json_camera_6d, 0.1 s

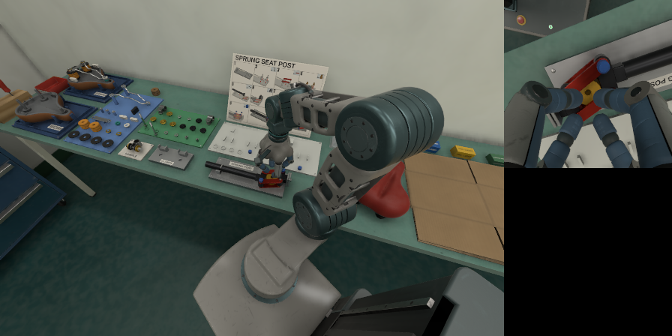R 77 2 736, 0 61 79, -13 -79 60, 25, tips 0 -22 157, 22 0 157, 0 22 157, -22 0 158. Camera 1462, 0 -61 -79
{"arm": {"position": [0.077, 0.002, 0.736], "rotation": [-0.992, 0.098, -0.078, -0.125, -0.787, 0.605], "gripper": 0.025, "thumb": [0.000, -0.022, 0.157], "index": [0.022, 0.000, 0.157], "middle": [0.000, 0.022, 0.157], "ring": [-0.022, 0.000, 0.158]}}

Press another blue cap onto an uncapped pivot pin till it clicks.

{"arm": {"position": [0.128, -0.019, 0.753], "rotation": [-0.992, 0.100, -0.075, -0.125, -0.787, 0.604], "gripper": 0.024, "thumb": [0.000, -0.022, 0.157], "index": [0.022, 0.000, 0.157], "middle": [0.000, 0.022, 0.157], "ring": [-0.022, 0.000, 0.157]}}
